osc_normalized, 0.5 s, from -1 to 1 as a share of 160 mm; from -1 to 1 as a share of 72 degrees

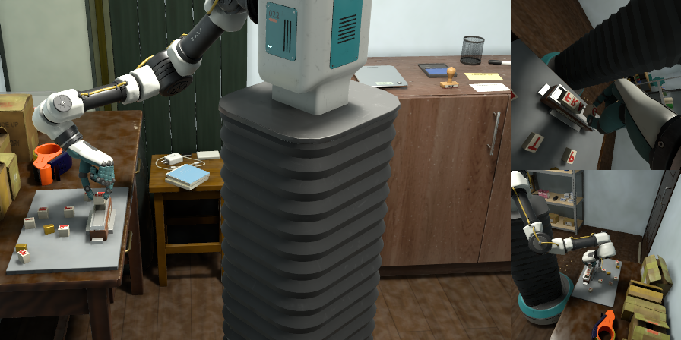R 304 -385 848, 22 27 -94, -78 63 0, 10, tips 15 29 124, 15 63 126, 6 45 63, -10 43 56, -22 42 51. Base. Camera 1103 974 1712, -62 -63 -46, -72 70 1

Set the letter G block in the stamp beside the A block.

[0.004, -0.002, -0.050, 0.000, 0.000, 0.000, 1.00, -0.002, -0.023, 0.010, 0.000, 0.027, 0.009, 0.000, -0.007, 0.025, 0.001, -0.007, 0.021, -0.003, -0.006, 0.020, 0.000, 0.000, 0.000]
